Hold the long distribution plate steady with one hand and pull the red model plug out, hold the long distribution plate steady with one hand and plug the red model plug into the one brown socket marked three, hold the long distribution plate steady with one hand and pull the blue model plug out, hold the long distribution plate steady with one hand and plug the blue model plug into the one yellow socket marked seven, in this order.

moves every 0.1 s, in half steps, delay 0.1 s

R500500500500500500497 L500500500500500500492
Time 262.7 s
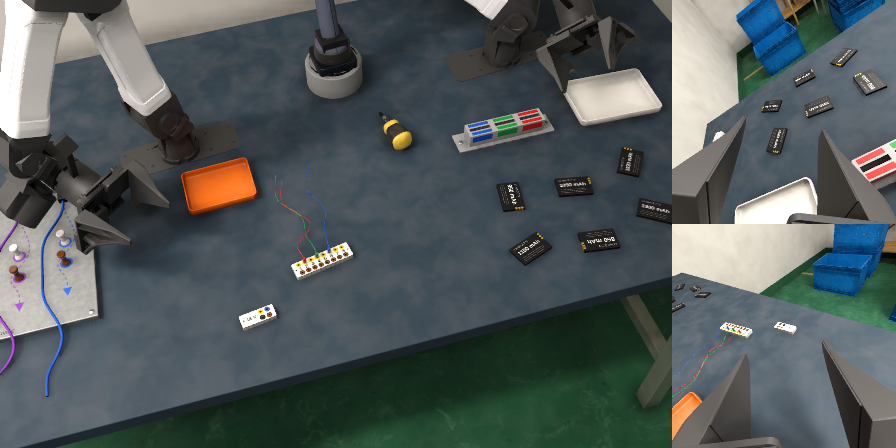C552 R427697404579531447444500417075 L586696467516535408424564512075

R504498501499494504500 L494496494501504496500
R510496501496486511497 L480488483503512491485
R518494502493478521500 L466484470505524485500
R527492502489470526500 L451482456506534481492
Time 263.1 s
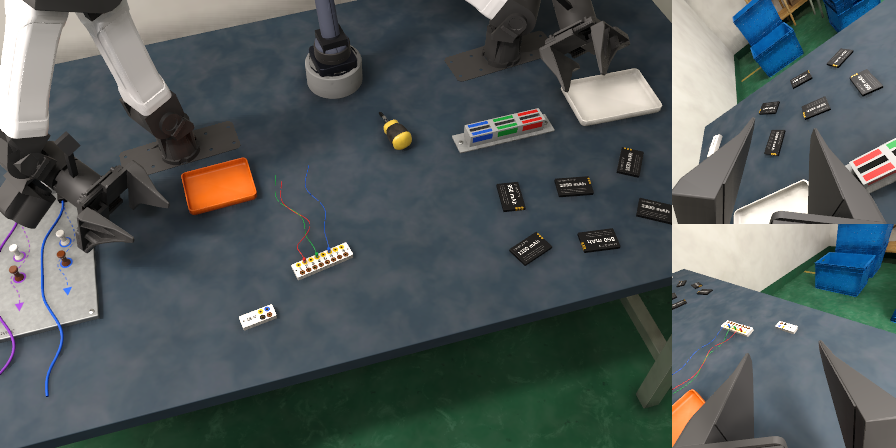C552 R428697405580533450447498415069 L583695465512536407426565515058

R532492504488466530500 L443482449507538479500
R532492506487464532495 L439482444507540479492
R532492506486464531500 L437484443506540477500
R532492506486464531497 L435484443504542476491
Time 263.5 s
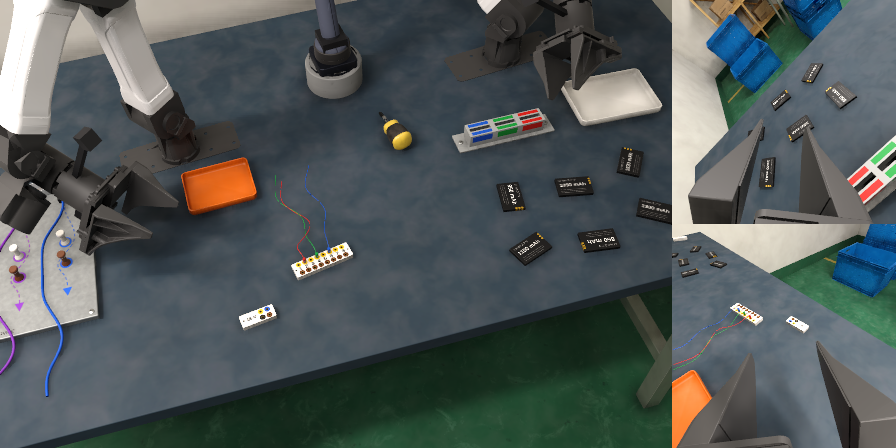C552 R433696405582543463466486407064 L573694457496539408438571534042

R532492506484464530500 L435486443502544475500
R530492506484462530497 L433488440502544475492
R530492506484462528500 L433490440500542475500
R530494506482462528500 L432494439499542477492
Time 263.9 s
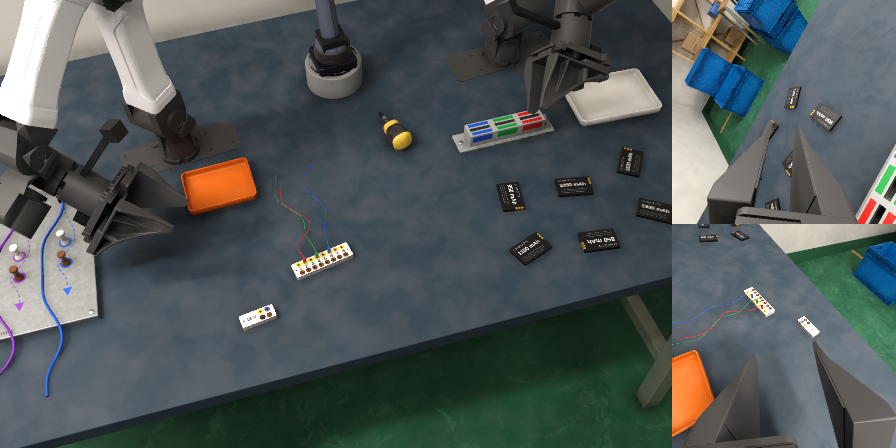C552 R438696406581554476489475404058 L562692448478543412458577548025

R530494506480464527500 L429496441499544477500
R528494505480464529495 L428498438497544478492
R528494503480464529500 L430498439497544478500
R527496502480462527497 L430502439495542477492
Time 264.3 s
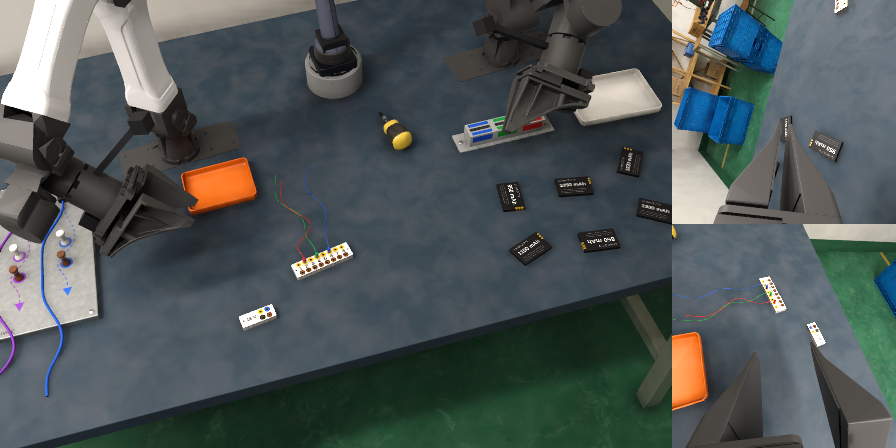C552 R443695407577563486510467406053 L551693440464547419478580556008

R527496501479462527500 L429504441497544478500
R525498500477462526497 L426510444496544480500
R526498498475462525500 L425512446496544482500
R527498496473464525497 L422516449496544482500
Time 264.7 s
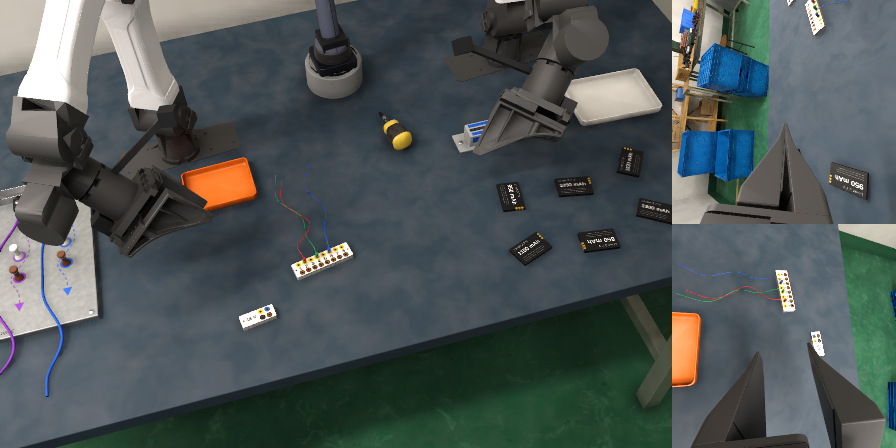C552 R448696408568574496538460416047 L538694429449551430504582557000

R527498494473464525500 L421518451496546482500
R527498494473464525500 L420522450496546482500
R527498496473462525500 L421524453495546484500
R527498496472462522495 L420528456495546484500
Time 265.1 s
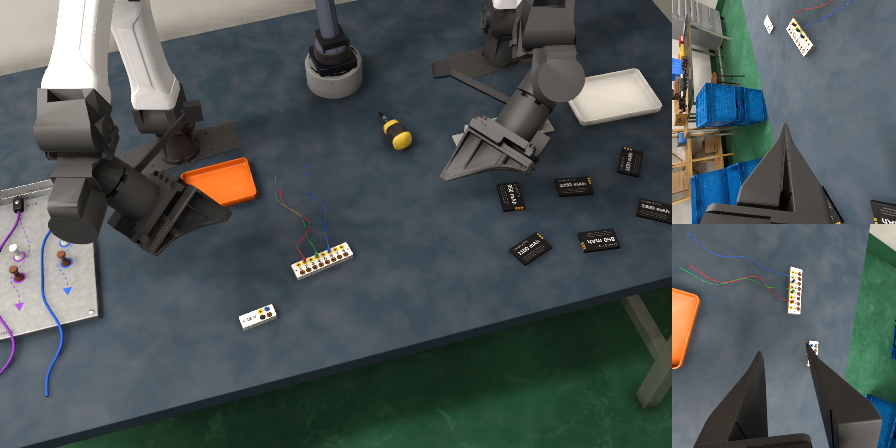C552 R453696408558582499559458431044 L525697421439554442527583550000

R525500494472462522500 L421528459494546485500
R526502492472464520497 L422530463492546485500
R528502490470464520500 L423534466492546485500
R528504490470464520497 L423538470492546485500
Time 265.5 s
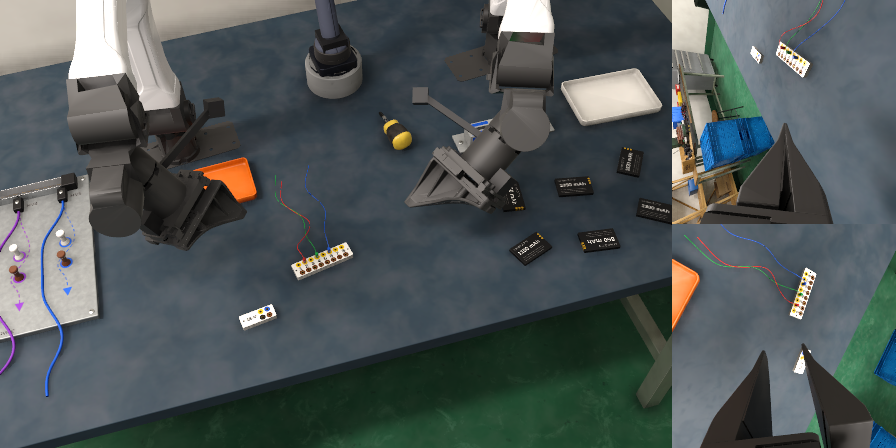C552 R457697408547588499577458452036 L513701414431558456545581536000

R528506490470464520500 L425540473492546487500
R528504490470464520500 L425542477491546489500
R528504490471464518500 L429544481491544489500
R529504489469464517495 L432546484491542489500
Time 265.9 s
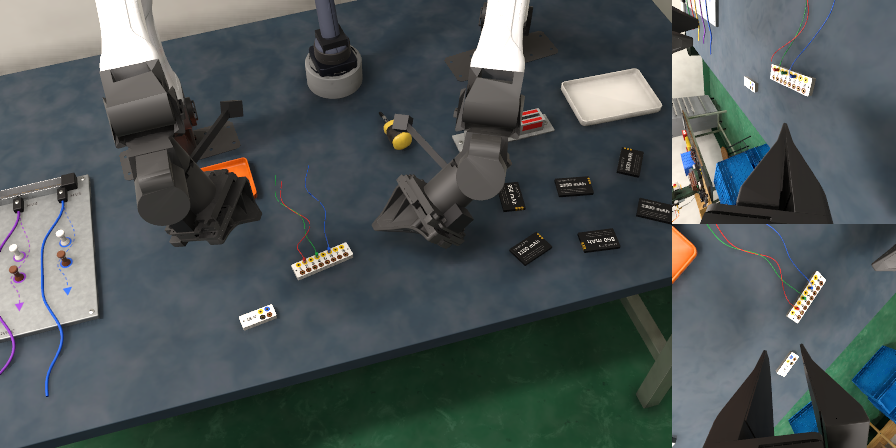C552 R462699408537593495589463475033 L501707409427561471559579518000

R528508492469464517500 L441542487492538491500
R527514496469464517497 L452536492494530494500
R527516496469464517500 L468526500497522495500
R526516498469464517497 L482516503499512497500
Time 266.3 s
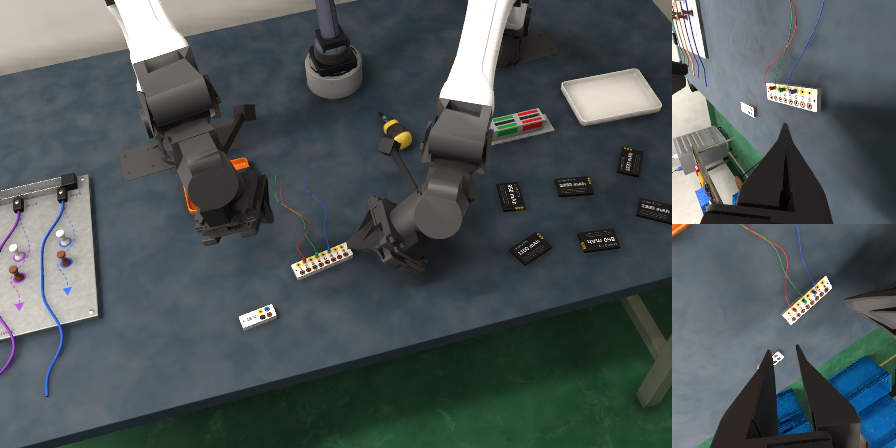C552 R466702407529595487595470500025 L492713406426564481565576501000

R525518500472464516500
R526518498470464515500 L493506502
R527520496470464515500
R527520496468466513495
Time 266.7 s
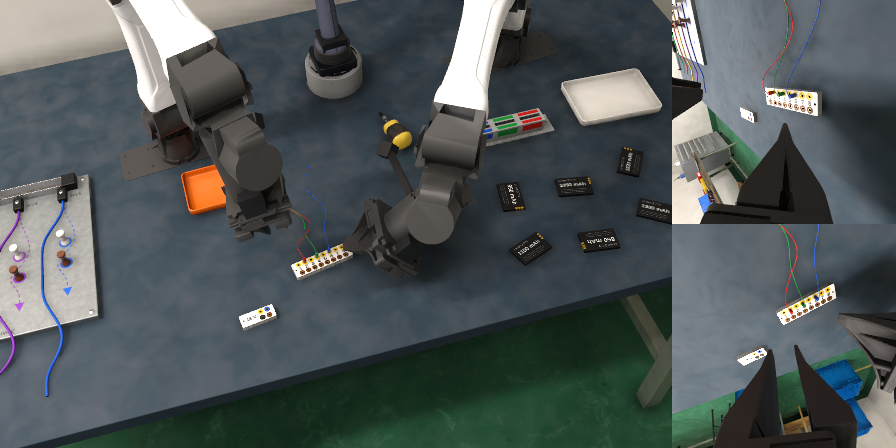C552 R471705406524594477595481523022 L491714407426565483566575499000

R526522498468466513500
R526524498469468511497
R523522499472472510500
R517518499479478508500
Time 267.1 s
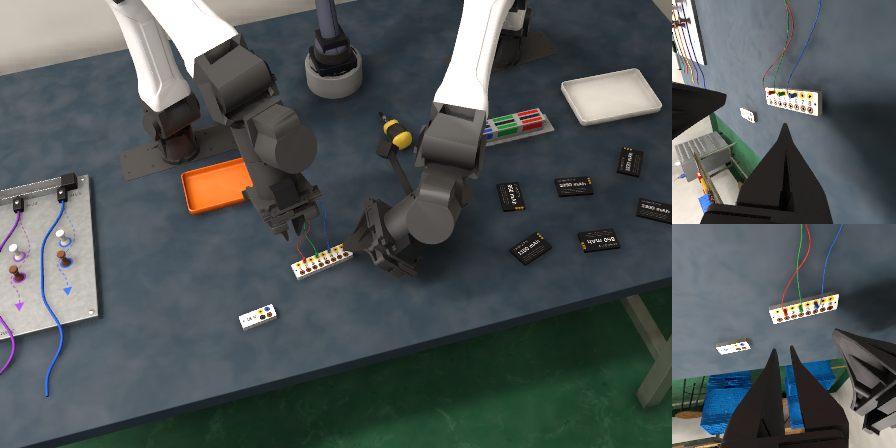C552 R475709406523591466590494543014 L491714407426565483566575499000

R511512499484484505500
hold
hold
hold
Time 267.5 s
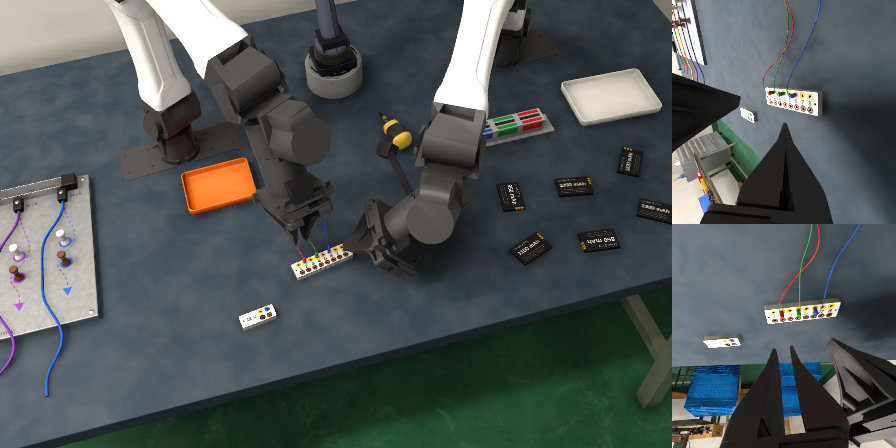C552 R477711405523589461586500550014 L491714407426565483566575499000

R499500502 L493508502
R498514499500502500500 L485510499502502501500
R496530499504504499500 L475514498503500503500
R499542497506504500500 L466518499506500506500
R501548498507504498500 L462524500506500506500
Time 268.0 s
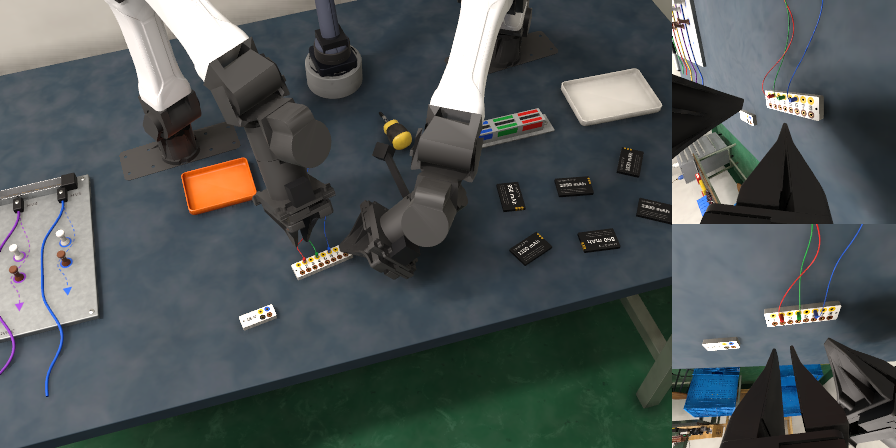C552 R477713405523589461587499550014 L489715407425565484565576500000

R498546499 L471532505509500505500
R497536501 L482536511508502503500
R497526501 L491528510506502502500
hold
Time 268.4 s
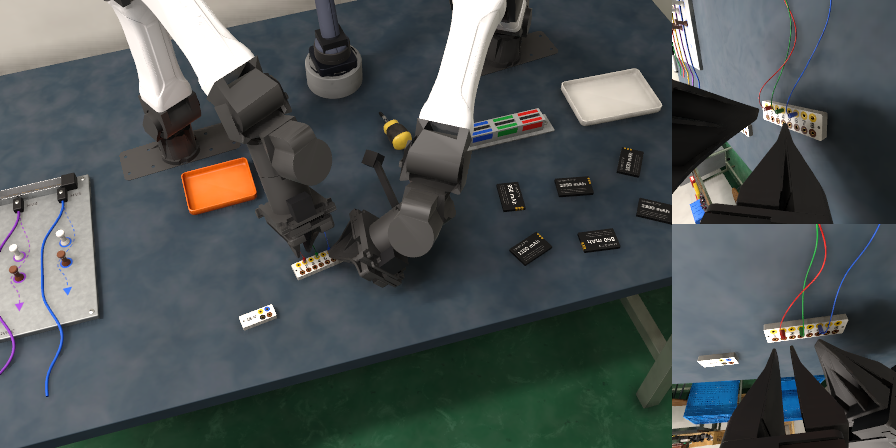C552 R477719405523590462587498549014 L485719407424564486564577503000

hold
hold
R502512507502500501500 L497518503504502501500
R506518508502498501500 L496518499501502503500
R504522508 L496524499503502503500
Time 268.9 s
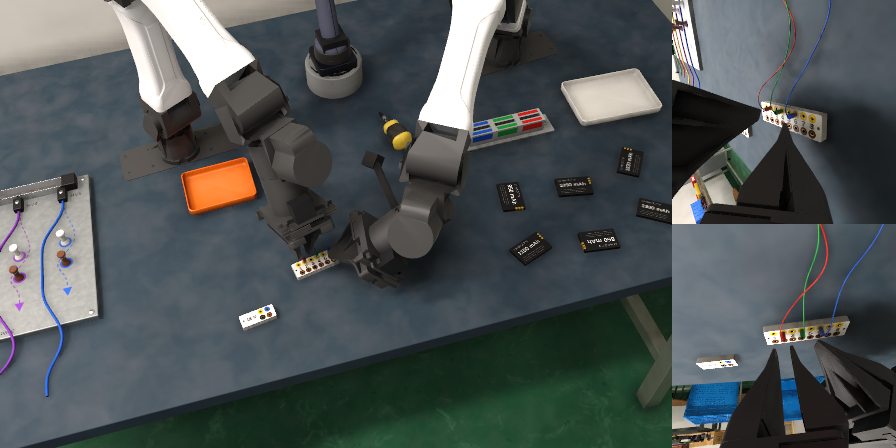C552 R477720405523590462587498549014 L485720407424563486564577503000

R503524505502498501500 L496526499
R501522504 L497524501504502501500
R501522504 L501524503503500497500
R501520504 L509540505505498491500
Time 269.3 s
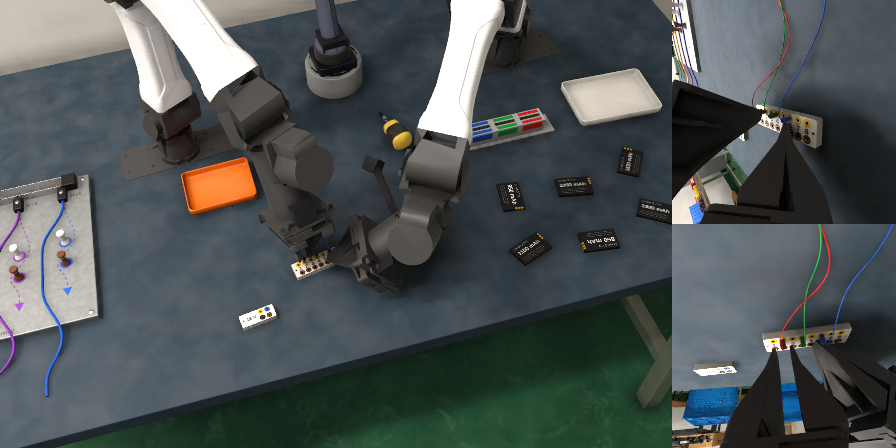C552 R478722405524590463587498549014 L485722407423563487563578503000

R501518504 L520560509509496484500
R501514504 L530586518515494473500
L541610528518494464500
R501510504 L547614528520492465500
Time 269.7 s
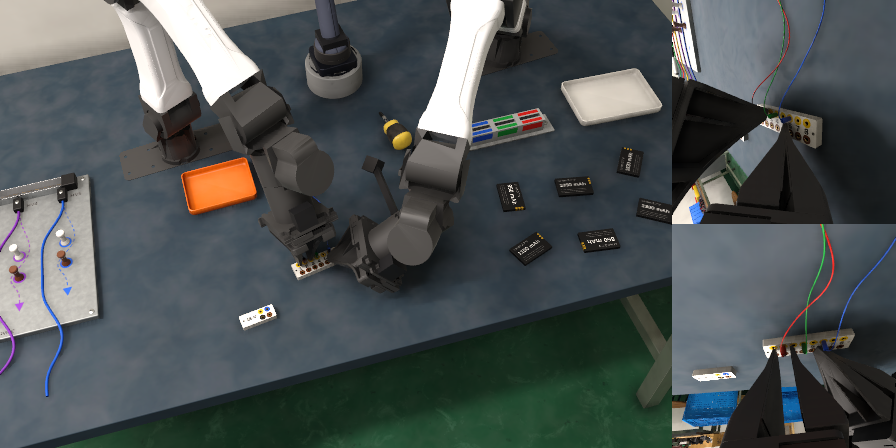C552 R478724405523590463587498549014 L485722407424563487563577503000

hold
hold
L542612531520494465500
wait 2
R499504502500500500486 L550622533521492461500
R499500497 L553630537522492459500
R499498497 L555632537
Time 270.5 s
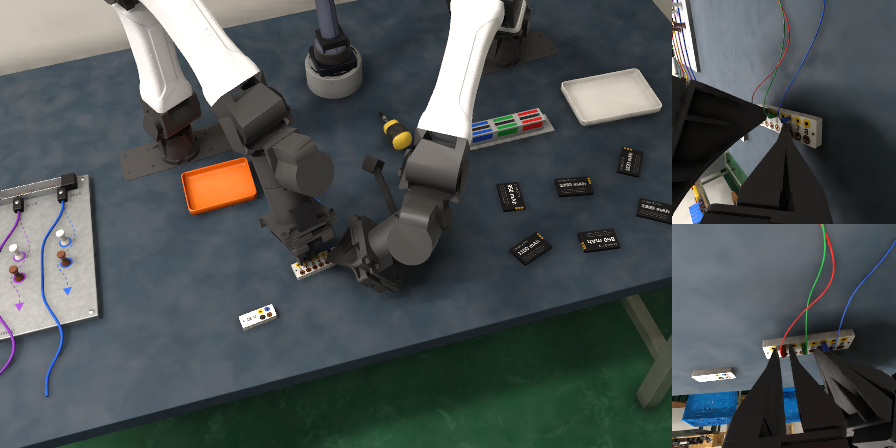C552 R478724405524590463587498549004 L485723408424564487564577503000

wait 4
R511480487494500494500
R520464477489500490500
R523458476487500489500
R521454475
R518454478490500491500
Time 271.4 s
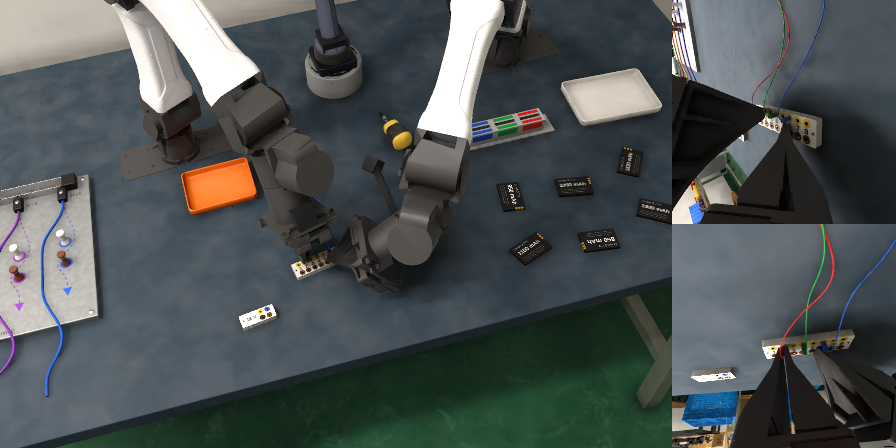C552 R478724405524590462587498549003 L485723407424564487564577503000

R516456484492500493500
R509462490493500496500
R504472495495500496500
R504480495497500497500
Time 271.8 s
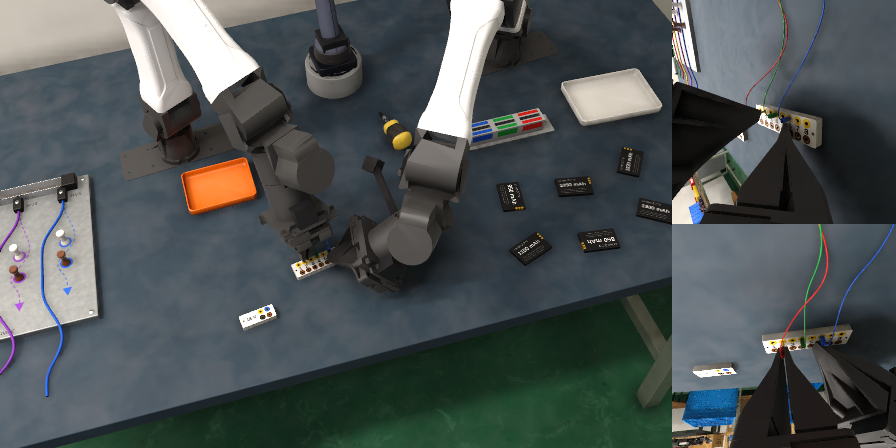C552 R478721405523590463587498549003 L485723407424564487564577503000

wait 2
R503490497
hold
R505490497
R510496495500500500500
R513500492
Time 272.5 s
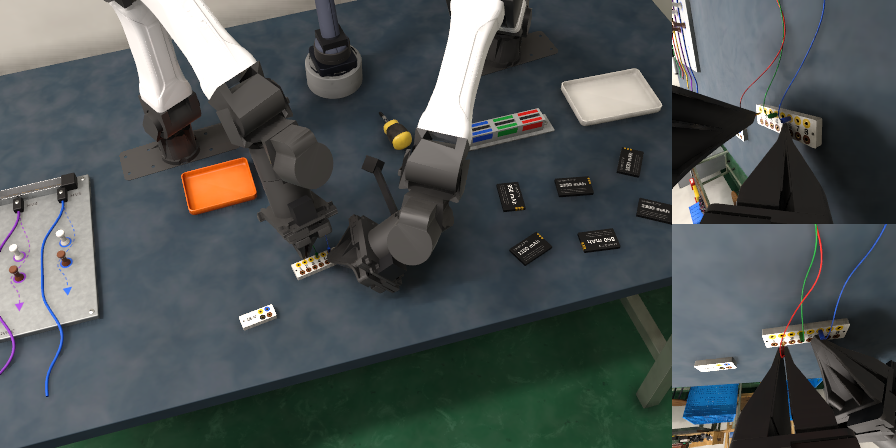C552 R478720405524589462587498549003 L485723407424564487564577503000

R521504488
R523506487501500503500
R524506485500500500500
R521504486
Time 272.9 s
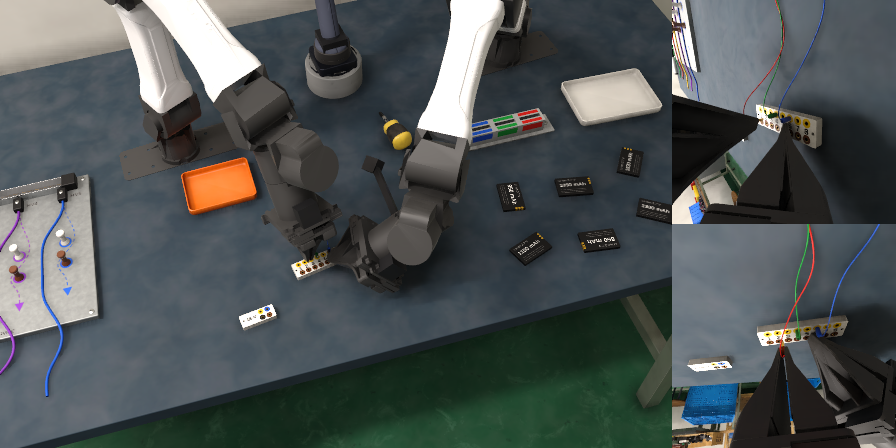C552 R480721404524590462587498549003 L485723407424564487564577503000

R516502490
hold
hold
R509498492
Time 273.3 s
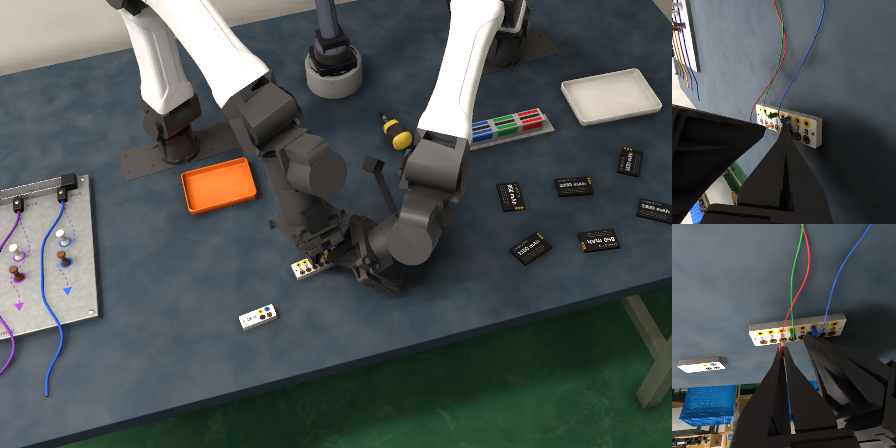C552 R482722403523590463587498550003 L485723407424564487564577503000

hold
R503504497500500500500
R497510501503500503500
R494516504505500504500
R491520508504500506500
R487524515508500509500
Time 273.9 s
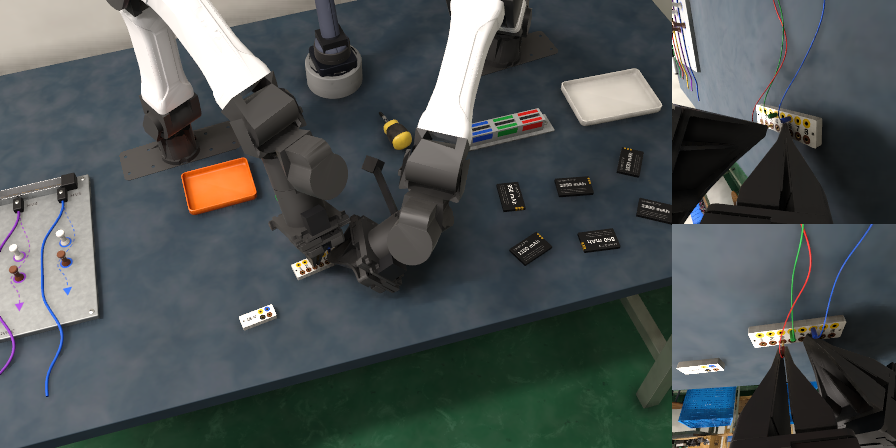C552 R482722403523590464587498550003 L485723407424564487564577503000

R479530520510500509500
R474538527513500513500
R472548535514500515500
R465556541517500518500
R457564547520500521500
R453566552524500523500
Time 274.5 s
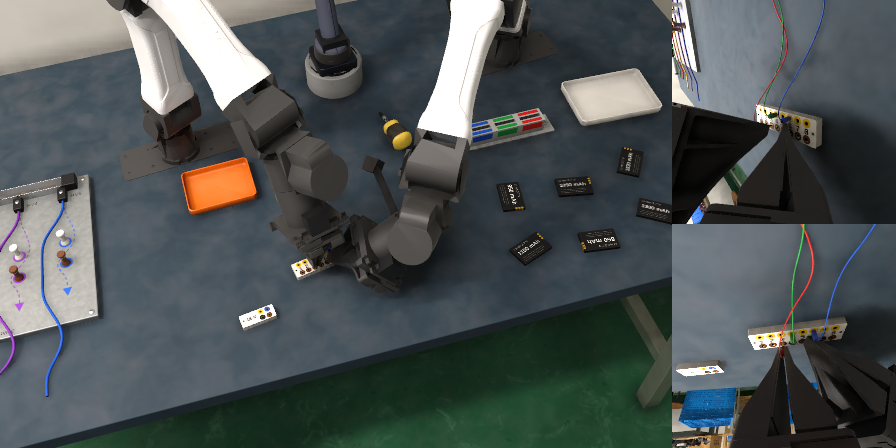C552 R482723403523590463587498550003 L485723407424564487564577503000

R456562551522500522500
R471534530515500513500
R489510509505500504500
R498500499500500500500
R506492494497500497500
R505490491
hold
R506492494497500497500
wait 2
R504494495499500497510
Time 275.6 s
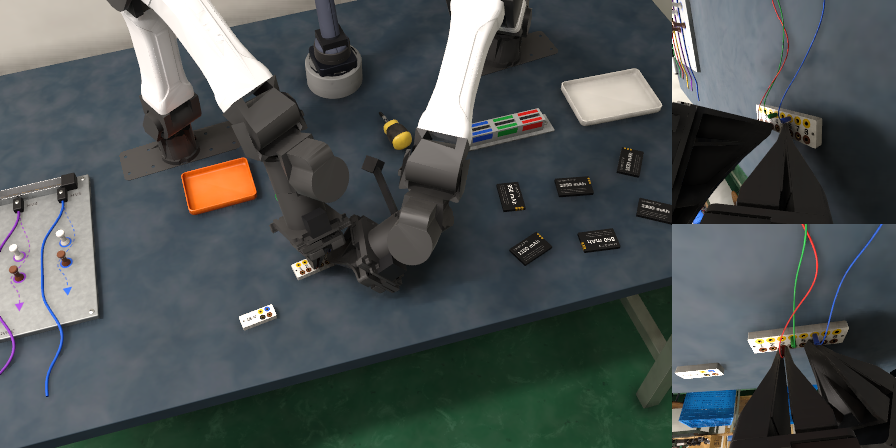C552 R482724403523590463587498549003 L485723407424564487564577503000

R503498499500500500507 L551626536
R502498501 L538598525516494470500
R501496498 L527564515511496480500
R503486497 L513530506505498491500
R505474497499500497500 L502500501500500500500
R504466495 L504478495497500501500
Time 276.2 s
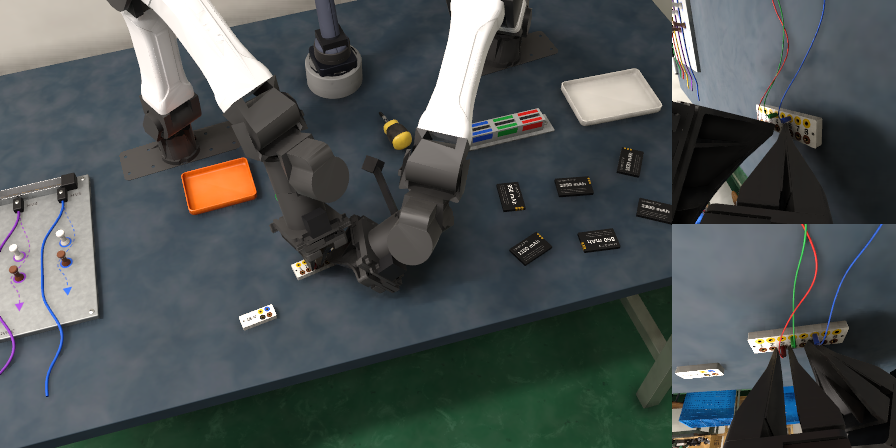C552 R482724403523590463587498549010 L485722407423563487563577503000

R505464497497500497503 L507458492495500503500
R509466503 L509450492492504504500
R513470506495502496500 L511448491489506509500
R520474515 L515460494487510513500
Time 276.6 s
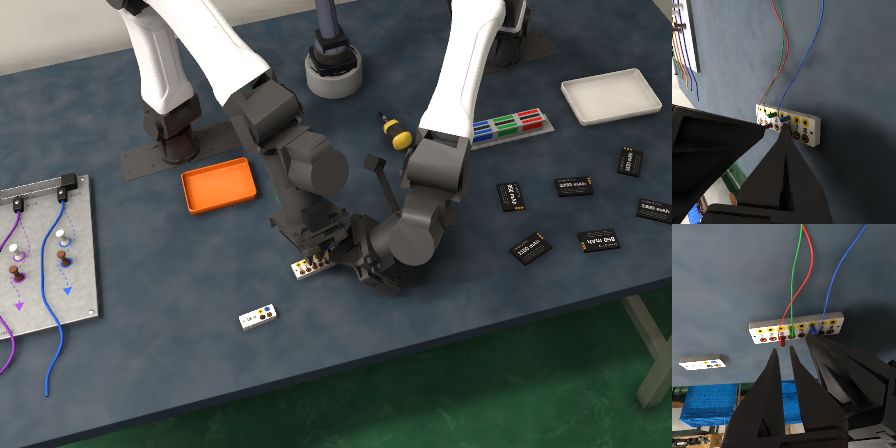C552 R482720403523590463587498549013 L486721408423563488563578504000

R524478523 L519476500489512515500
R525490527499500497500 L522496505492514516500
R520502528500500500500 L520514509495514515500
R514510521 L515522507496512511500
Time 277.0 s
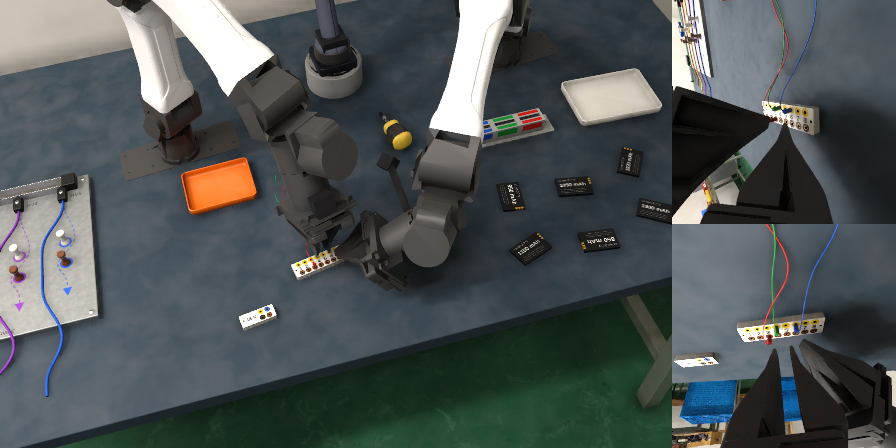C552 R485718407523590462587498549013 L489719408419557490558582497000

R509516518 L509528505499510510500
R503518511501502503500
hold
hold
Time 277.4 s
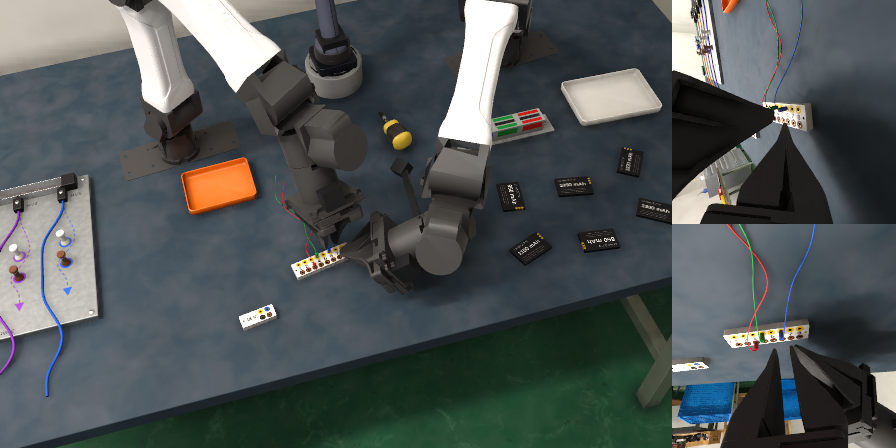C552 R487719409524589462587498549013 L490720408415552494552585491000

R496512505501500503500
hold
R497510503
R496508501 L499514502501502503500
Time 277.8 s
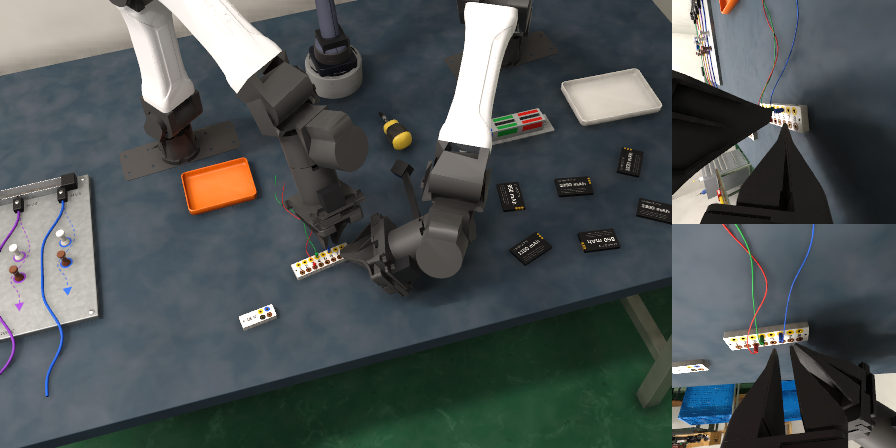C552 R487720410523590462587498549013 L490720408415552494552585491000

R494510498500500500500 L495514503503504505500
R494518500502498501500 L495518503
R493526502 L497520501504502501500
R494526500 L500520500
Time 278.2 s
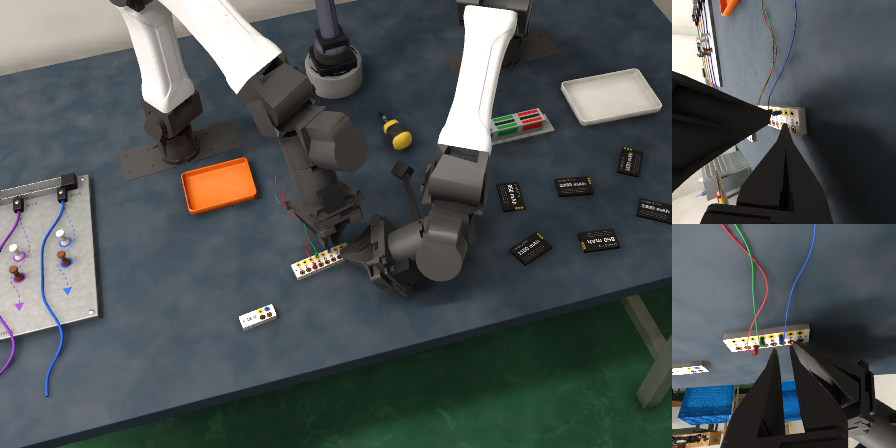C552 R487720409524590462587498549013 L490721409414551495551586492000

R496526499501500503500 L504524499503500497500
R496522501 L508538503505498491500
R496520501 L515558507507496485500
L526586511509494473500
